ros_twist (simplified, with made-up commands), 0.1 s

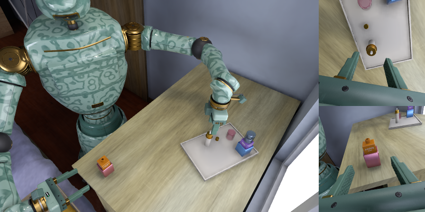R 532 -152 830, -30 93 -21, 95 30 0, 76. L 577 380 904, 0 0 -100, 88 -47 0, 52. Base. Camera 951 -37 1542, -63 30 -71, 43 90 0

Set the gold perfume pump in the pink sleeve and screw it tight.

right_twist: {linear: {x: 0.000, y: 0.000, z: 0.000}, angular: {x: 0.00, y: 0.00, z: 0.00}}
right_gripper: {position: 0.076}
left_twist: {linear: {x: -0.009, y: -0.002, z: -0.067}, angular: {x: 0.00, y: 0.00, z: 0.00}}
left_gripper: {position: 0.052}
cmd_vel: {linear: {x: 0.000, y: 0.000}, angular: {z: 0.00}}
